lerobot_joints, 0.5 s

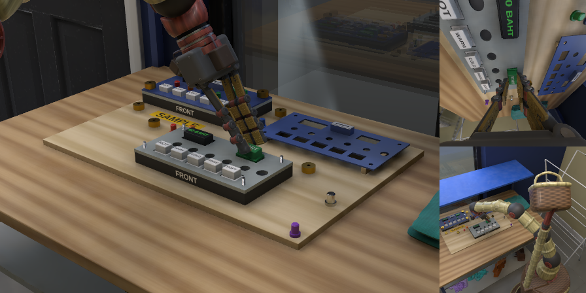R joints -39 32 24 66 -31 68 130, 642 320 77, 22 -44 -87, 96 26 11, 19. Torso joints 51. Base. Camera -6 -603 589, 49 76 -42, 83 -55 -3
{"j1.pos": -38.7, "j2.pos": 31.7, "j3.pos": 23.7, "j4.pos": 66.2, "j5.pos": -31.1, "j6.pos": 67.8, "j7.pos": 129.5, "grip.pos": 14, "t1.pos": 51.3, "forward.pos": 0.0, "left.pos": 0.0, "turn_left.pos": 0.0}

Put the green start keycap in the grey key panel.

{"j1.pos": -38.8, "j2.pos": 36.3, "j3.pos": 21.6, "j4.pos": 62.3, "j5.pos": -30.2, "j6.pos": 73.5, "j7.pos": 126.4, "grip.pos": 9, "t1.pos": 51.2, "forward.pos": 0.0, "left.pos": 0.0, "turn_left.pos": 0.0}
